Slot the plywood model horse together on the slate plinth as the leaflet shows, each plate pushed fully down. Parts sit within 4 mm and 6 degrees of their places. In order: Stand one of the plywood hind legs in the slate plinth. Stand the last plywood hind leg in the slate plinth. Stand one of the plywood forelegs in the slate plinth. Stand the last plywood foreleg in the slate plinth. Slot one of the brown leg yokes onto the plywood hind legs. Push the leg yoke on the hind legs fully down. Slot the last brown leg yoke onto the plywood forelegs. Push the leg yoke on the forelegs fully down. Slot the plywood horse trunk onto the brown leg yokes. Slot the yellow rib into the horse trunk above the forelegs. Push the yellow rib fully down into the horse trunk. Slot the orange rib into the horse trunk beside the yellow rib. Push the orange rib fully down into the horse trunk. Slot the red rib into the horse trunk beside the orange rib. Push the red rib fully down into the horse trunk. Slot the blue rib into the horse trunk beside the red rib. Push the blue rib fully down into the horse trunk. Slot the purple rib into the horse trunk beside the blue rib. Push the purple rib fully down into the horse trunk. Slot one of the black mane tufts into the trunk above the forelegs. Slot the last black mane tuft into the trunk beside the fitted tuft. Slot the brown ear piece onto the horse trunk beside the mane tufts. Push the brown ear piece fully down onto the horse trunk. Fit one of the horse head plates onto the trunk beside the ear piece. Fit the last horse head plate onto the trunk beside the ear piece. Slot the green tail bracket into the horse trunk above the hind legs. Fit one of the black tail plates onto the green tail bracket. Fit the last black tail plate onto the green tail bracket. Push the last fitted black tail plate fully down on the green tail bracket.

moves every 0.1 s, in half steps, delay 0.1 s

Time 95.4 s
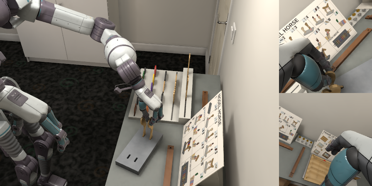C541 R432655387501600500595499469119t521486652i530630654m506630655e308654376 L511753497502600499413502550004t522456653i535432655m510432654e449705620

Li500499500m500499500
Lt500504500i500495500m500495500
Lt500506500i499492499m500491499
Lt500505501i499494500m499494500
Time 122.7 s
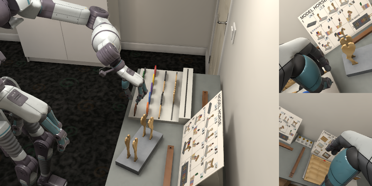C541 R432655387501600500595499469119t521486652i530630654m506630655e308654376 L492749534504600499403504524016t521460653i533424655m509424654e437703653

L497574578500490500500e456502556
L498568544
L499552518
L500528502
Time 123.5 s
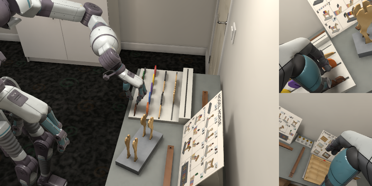C541 R432655387501600500595499469119t521486652i530630654m506630655e308654376 L492766551503600500401503517016t521460653i533424655m509424654e427704665

hold
hold
L498500498
hold
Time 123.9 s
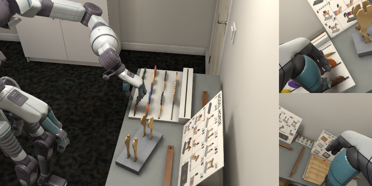C541 R432655387501600500595499469119t521486652i530630654m506630655e308654376 L492766551503600500401503517016t521460653i533424655m509424654e427704666

hold
hold
L502516498
L502534496
L502548496
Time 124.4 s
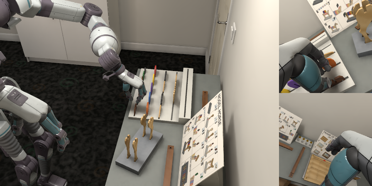C541 R432655387501600500595499469119t521486652i530630654m506630655e308654376 L492768550503600500401503517016t521460653i533424655m509424654e427705665

L502550498
L500544500
L500534500
L500518500
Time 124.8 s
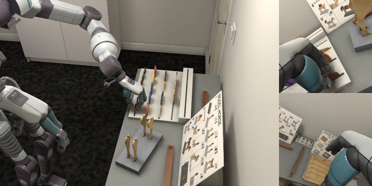C541 R432655387501600500595499469119t521486652i530630654m506630655e308654376 L492777550503600500401503517016t521460653i533424655m509424654e426709663

L500508500
hold
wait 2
L500502500i500501500m500501500
L500504500t501496500i500505500m500505500
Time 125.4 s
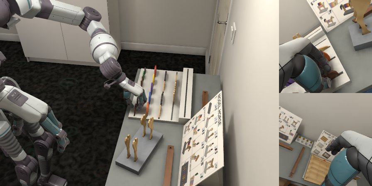C541 R432655387501600500595499469119t521486652i530630654m506630655e308654376 L492779550503600500401503517016t521460653i533424655m509424654e425710663

hold
Li500505500m500505500
Lt500497500i500505500m500505500
Lt500497501i500505500m500505500
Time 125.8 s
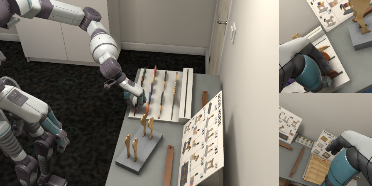C541 R432655387501600500595499469119t521486652i530630654m506630655e308654376 L492780550503600500401503517007t522457653i533429655m509429654e425710663

Li500505500m500502500
Lt500496499i499503499m500502499
L498502500t502485494i498508496m500507496
Lt503474489i497513494m499512493
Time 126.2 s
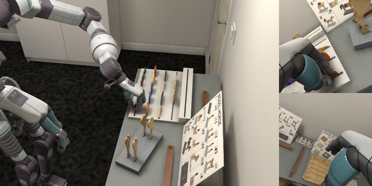C541 R432655387501600500595499469119t521486652i530630654m506630655e308654376 L492780550503600500401503517003t521455654i534432655m509432655e425710663

L498496500t503473488i497514494m499513493e504492502
L500478500t503473489i497515494m498514493
L500454498500502500500
L500436492500512500500
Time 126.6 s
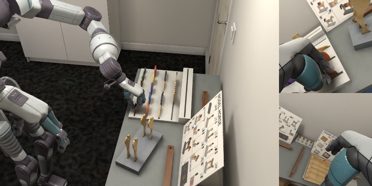C541 R433655387500600500595499469119t521486652i530630654m506630655e308654376 L492779550503600500401503517000t522453652i533433655m509433654e426709663

L503430486500524500500
L509430478500536500500
L511436470500544502500e522452509
L513444466498548502500e524452505
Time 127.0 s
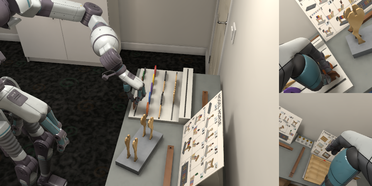C541 R432655387501600500595499469119t521486652i530630654m506630655e308654376 L492765547504600500405504531000t521453653i534433655m507433654e428703665

L513448464498550500500
L513456464498550500500
L513456462498548502500
L513460464498548502500
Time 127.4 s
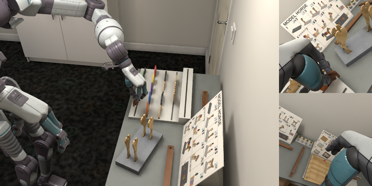C541 R432655387500600500595500469119t521486652i530630654m506630655e308654376 L495755540503600499421503561000t521453653i534433655m507433654e433695665

L511462462498548502500
L513464464500548500500
L513464462500548500500
L513466462498548502500
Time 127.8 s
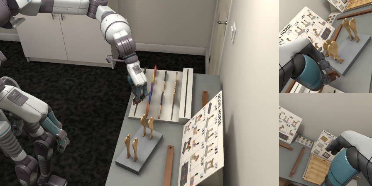C541 R432655387500600500595499469119t521486652i530630654m506630655e308654376 L497747532502600498446503584000t521453653i534433655m507433654e438689661

L513468462498548502500e533480459
L513466460498548502500
L513466460500548500500
L512468458500548500500
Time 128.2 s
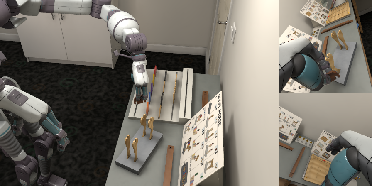C541 R432655387501600500595499469119t521486652i530630654m506630655e308654376 L499740525501600497477503597000t521453653i534433655m507433654e445686653

L514468457500548500500
L514468453500548502500
L516468451500548502500
L516468445500548500500
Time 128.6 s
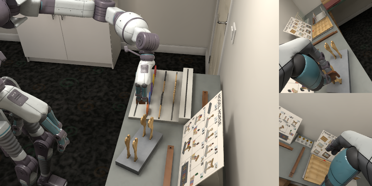C541 R432655387500600500595499469119t521486652i530630654m506630655e308654376 L502734516500600497511503599000t521453653i534433655m507433654e452685639

L518476441502546500500
L518496439502540500500e530486395
L516522443502532500500
L511542464502520500500t503473488i496516493
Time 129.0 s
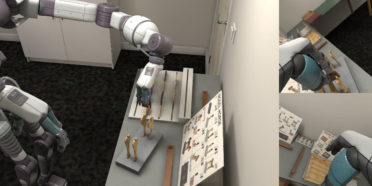C541 R432655387500600500595499469119t521486652i530630654m506630655e308654376 L505729504499600497542503591000t521453652i534433655m507433654e458683619

L505546486
L502530502
hold
hold
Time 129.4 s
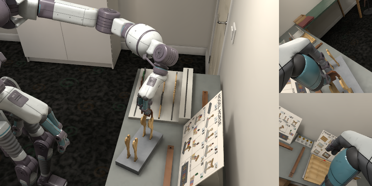C541 R432655387500600500595500469119t521486652i530630654m506630655e308654376 L507737500498600498550503587000t521453652i533433655m507433654e459686610

hold
hold
hold
L502500500
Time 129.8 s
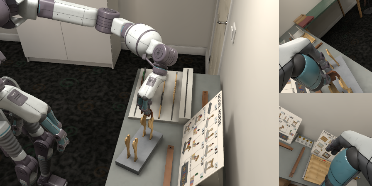C541 R432655387501600500595499469119t521486652i530630654m506630655e308654376 L507737500498600498550503587000t521453652i533433655m507433654e459686610

L502500500
hold
hold
hold
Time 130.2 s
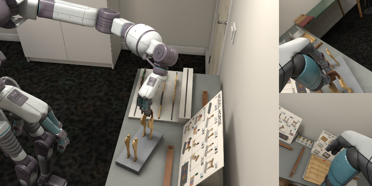C541 R432655387501600500595499469119t521486652i530630654m506630655e308654376 L507737500498600498550503587000t521453652i533433655m507433654e459686610

L500502500
L498506502498502500500
L498510502
L498512502
L500512500m500513494
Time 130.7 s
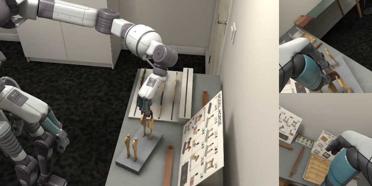C541 R432655387501600500595499469119t521486652i530630654m506630655e308654376 L507738500498600497550503586000t521453652i533433655m507433654e458687610

L500514500
L500514500
L500512500
L500512500
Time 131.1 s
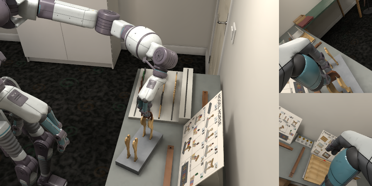C541 R432655387501600500595499469119t521486652i530630654m506630655e308654376 L507741500498600497550503586000t521453652i533433655m508433654e458688610

L500512500
L500512500
L500512500
L500512500
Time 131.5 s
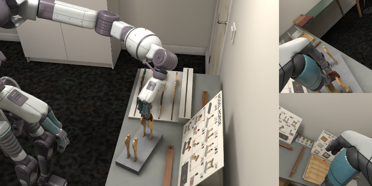C541 R432655387501600500595499469119t521486652i530630654m506630655e308654376 L507743500498600497550503586000t521453652i533433655m508433654e458689610

L500510500
L502508500
L500508500
L500508500
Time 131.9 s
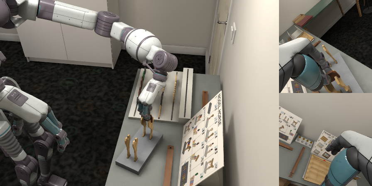C541 R432655387501600500595499469119t521486652i530630654m506630655e308654376 L507745500498600497550503586000t521453652i533433655m508433654e457690610

L500506500e500496502
L500504500
hold
L500502500
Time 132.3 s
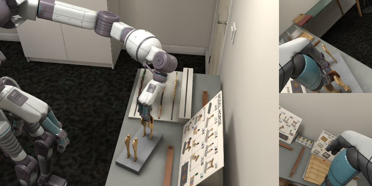C541 R432655387501600500595499469119t521486652i530630654m506630655e308654376 L507746500498600497550503586000t521453652i533433655m508433654e457690610

hold
hold
Lt501486495i499508497m500507497
Lt500501500i500501500m500501500
Li500499500m500499500
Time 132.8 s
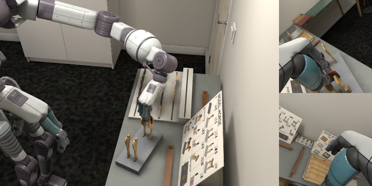C541 R432655387501600500595499469119t521486652i530630654m506630655e308654376 L507747500498600497550503586000t521453652i533433655m508433654e457690609

hold
Lt500499500i500499500m500499500
Lt500500499i500499500m500499500
Lt500504500i500495500m499495500
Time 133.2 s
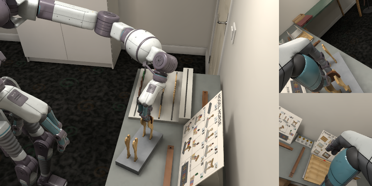C541 R432655387501600500595499469119t521486652i530630654m506630655e308654376 L507747500498600497550503586004t521456653i533431655m508431655e457690609

Lt500506500i500491499m500492499
Li500494500
Lt500501501m501497500
L500498500
